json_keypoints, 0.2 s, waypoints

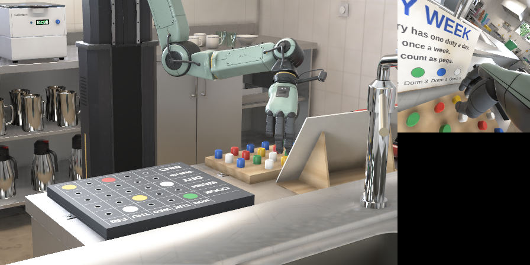R 581 130 54, 0 0 -100, 64 -77 0, 30, tips 20 32 148, 31 80 150, 8 81 149, -13 49 80. Camera 1855 -1032 511, -80 55 -24, 57 82 1
{"arm": {"points": [581.5, 130.3, 173.5, 565.5, 149.4, 53.5, 597.3, 111.5, 53.5], "thumb": [19.7, 32.0, 148.3], "index": [30.7, 80.4, 149.7], "middle": [7.8, 80.9, 149.4], "ring": [-13.5, 48.5, 80.2]}}

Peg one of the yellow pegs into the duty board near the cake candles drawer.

{"arm": {"points": [581.5, 130.1, 171.8, 565.4, 149.2, 51.9, 597.3, 111.2, 51.8], "thumb": [19.7, 32.2, 148.3], "index": [30.2, 80.2, 150.2], "middle": [7.9, 81.4, 149.9], "ring": [-13.5, 48.5, 80.3]}}
